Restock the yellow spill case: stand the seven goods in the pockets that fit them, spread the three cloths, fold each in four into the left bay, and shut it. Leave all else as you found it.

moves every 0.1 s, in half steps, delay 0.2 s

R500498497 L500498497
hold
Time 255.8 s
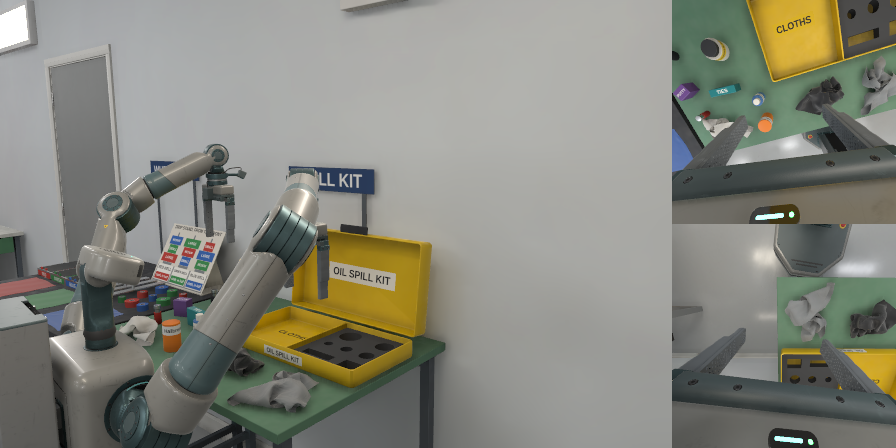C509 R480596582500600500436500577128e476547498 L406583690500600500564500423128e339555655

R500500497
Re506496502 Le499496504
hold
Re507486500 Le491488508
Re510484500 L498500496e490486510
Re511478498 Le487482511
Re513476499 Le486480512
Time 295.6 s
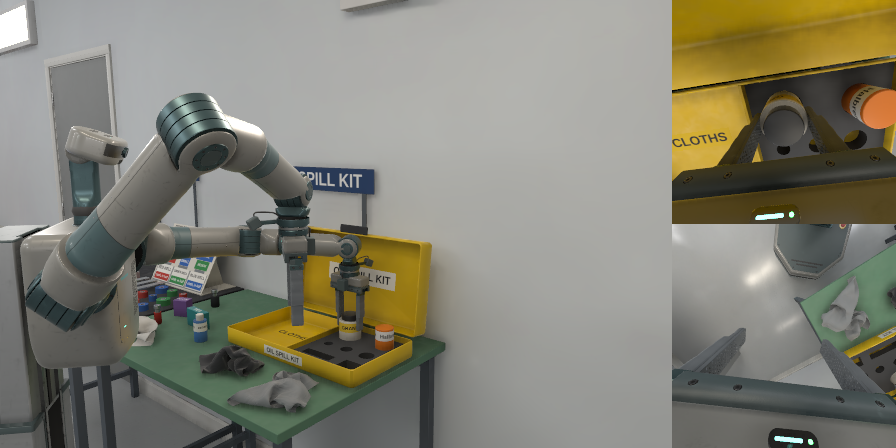C509 R477597540500600500486500599128e446499466 L510658687500600500574500433070e425585698

L497516498
hold
hold
hold
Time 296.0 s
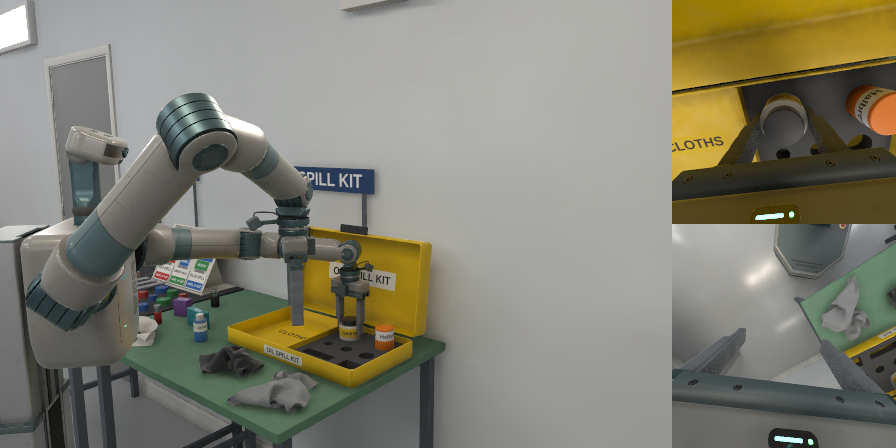C509 R477597540500600500486500599128e446499466 L510662687500600500574500433070e425588698

hold
L500498497500500500515
hold
hold
hold
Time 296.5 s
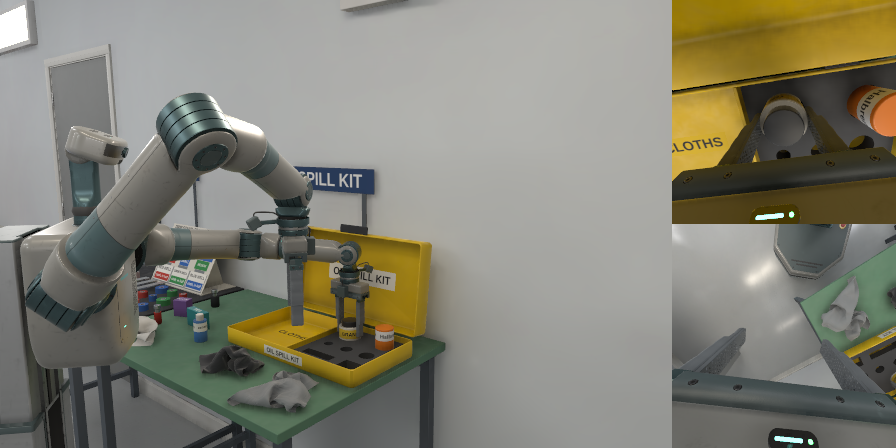C509 R477597540500600500486500599128e446499466 L510663687500600500574500433072e425588698

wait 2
L497488498
L497478498
L497458498
L497440498
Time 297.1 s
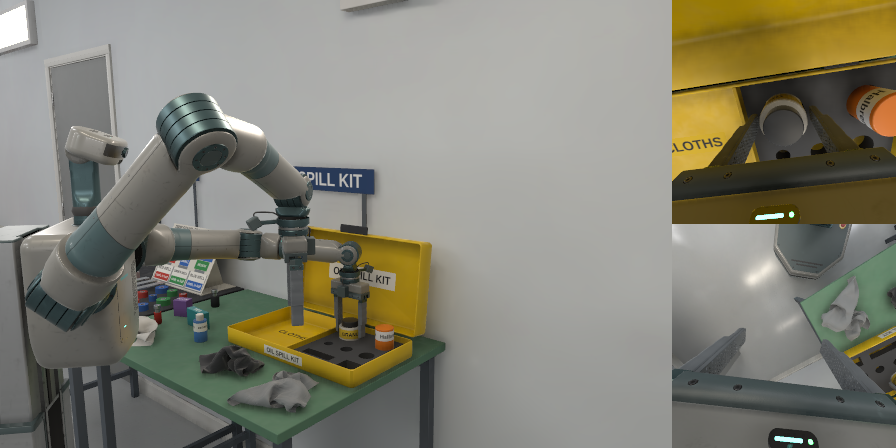C509 R477597540500600500486500599128e446499466 L510662687500600500574500433085e425588698

L498422499
L498410499e507456500
L494400498
L488394499
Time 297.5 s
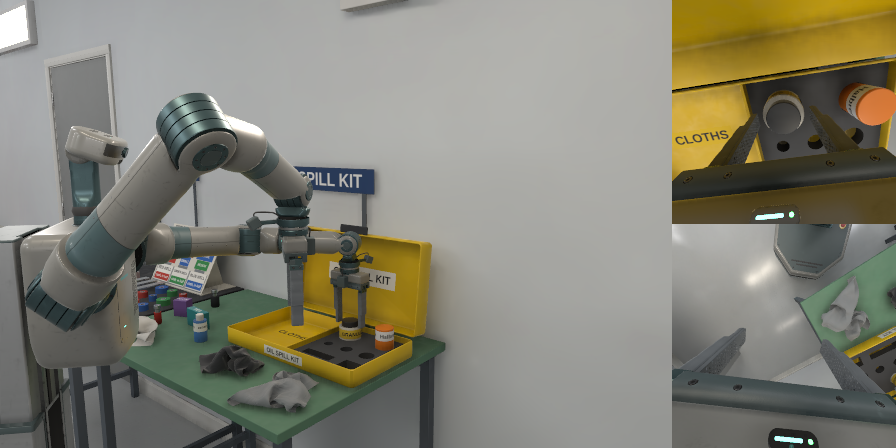C509 R477597540500600500486500599128e446499466 L510653687500600500574500433085e425585698

L469404502
L446426505
L416456510
L393480513
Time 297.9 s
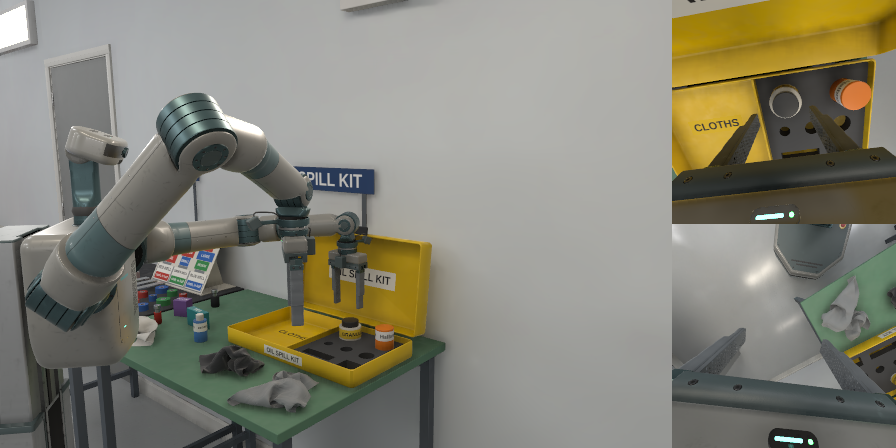C509 R477597540500600500486500599128e446499466 L508637687500600500574500433085e424577700

L379494515e398498561
L374500516
L372502515
L371502514
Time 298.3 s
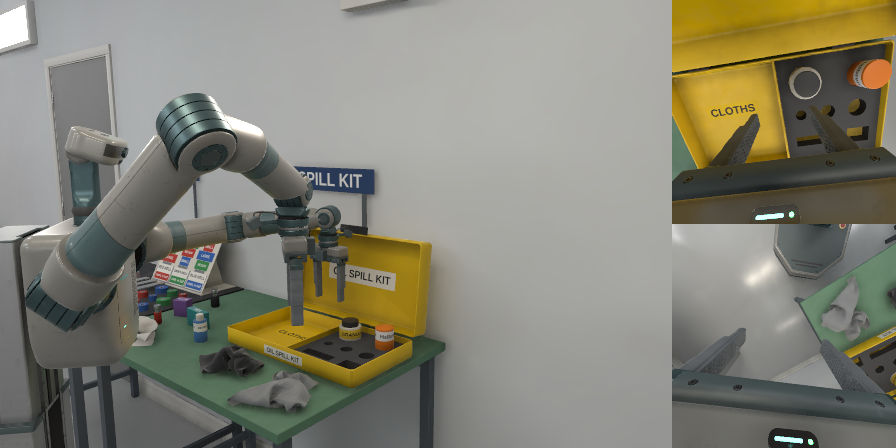C509 R477597540500600500486500599128e446499466 L491633690501600500574500433085e411575709

L371504514
L371504514499500502503
L371504514
L372504515
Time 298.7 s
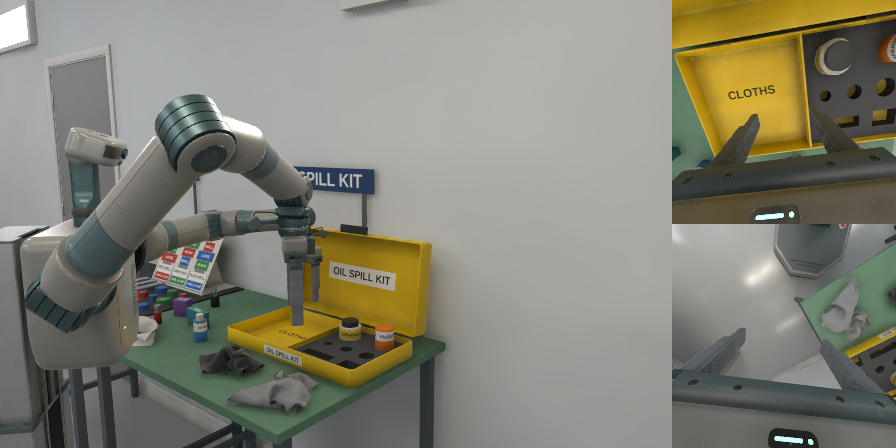C509 R477596540500600500486500599128e446500466 L471634693501600500574500433085e392575718

L372504515
L371504517
L372502515
L372502515
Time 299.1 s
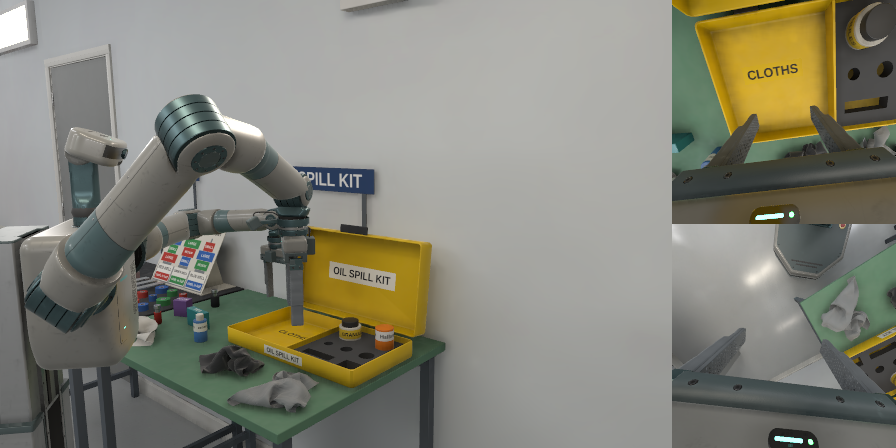C509 R477596540500600500486500599128e446500466 L450635696501600500574500433088e371575723

L372502515
L372502515
L372502515
L372502515
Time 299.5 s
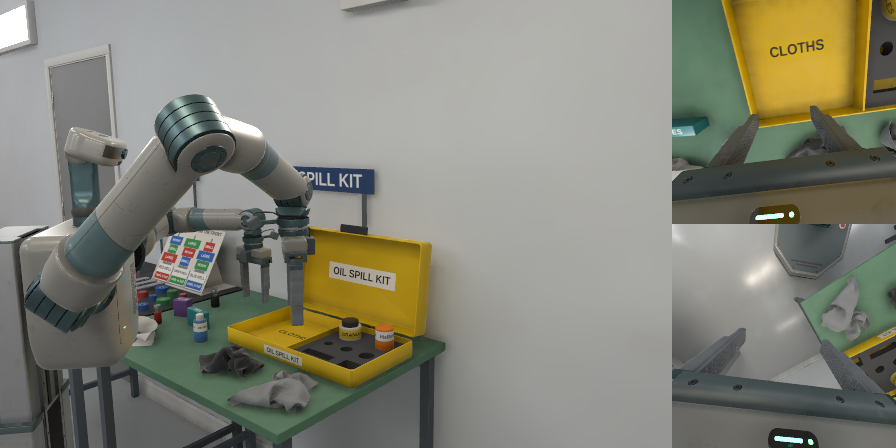C509 R477596540500600500486500599128e446500466 L429636699501600500574500433088e350572724

L372502515e372478465
L372502515e368482457
L375504515e375484450
L379504513e377482444
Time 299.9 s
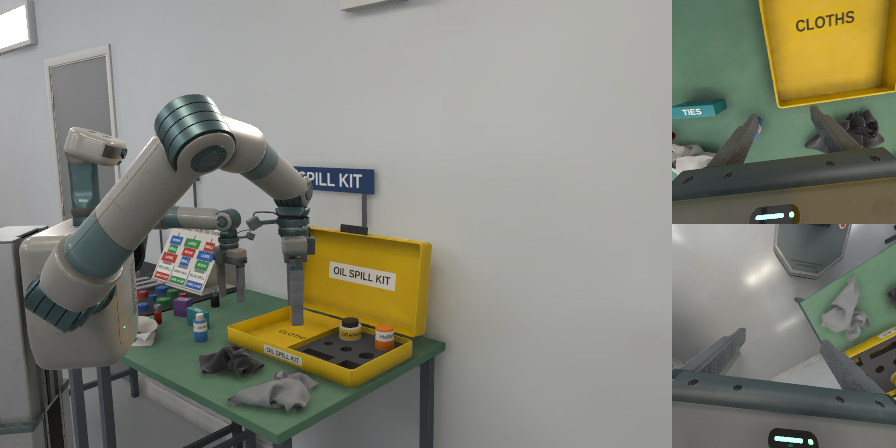C509 R477596540500600500486500599128e446500466 L408636703500600500574500433088e327567720

L393502511e393486446
L411500509e414488452
L435500507e440490463
L455500504e463496476
